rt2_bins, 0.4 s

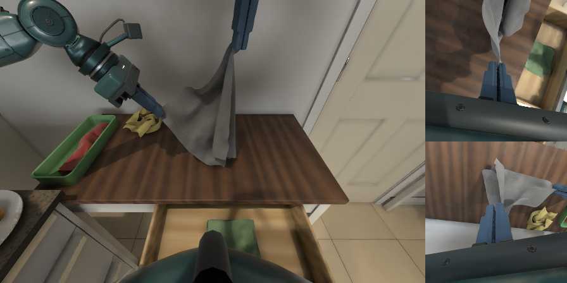R 466 -50 1210, 3 8 -100, -42 91 6, 2. L 453 127 1072, 14 -57 -81, -98 -22 -2, 2. Base. Head 0 42. Camera 113 0 1280, 74 0 -67, 0 -100 0

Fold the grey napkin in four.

0 121 108 118 124 128 182 248 124 127 147 158 132 118 249 128 128 128 128 128
